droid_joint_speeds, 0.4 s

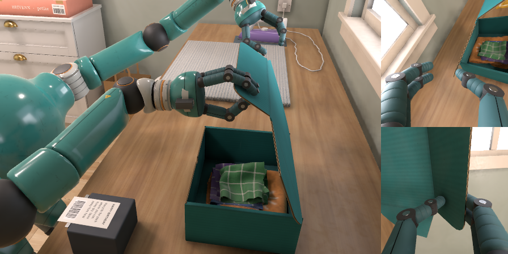R joints 136 62 -71 109 17 -74 82, 704 -77 1111, 99 8 9, -9 0 100, 1, tips 0 -7 142, 12 11 145, -12 10 145. L joints 136 73 -52 54 -76 79 -146, 732 292 1089, 63 -51 -59, -78 -44 -45, 39, tips 0 29 145, 12 -28 146, -12 -28 147. Torso joints 232. Base. Camera 726 -640 1382, -20 83 -53, 97 23 0

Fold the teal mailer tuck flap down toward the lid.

[-0.10, 0.01, -0.10, 0.08, -0.33, 0.00, 0.20, 1.00, 0.000, 0.000, 0.000, 0.000, 0.000, 0.000, 0.000, 0.000, 0.000, 0.00, 0.00, 0.00, 0.00, 0.00, 0.00, 0.00, 0.69, 0.000, 0.000, 0.000, 0.000, 0.000, 0.000, 0.000, 0.000, 0.000, 0.000, 0.000, 0.000, 0.000]
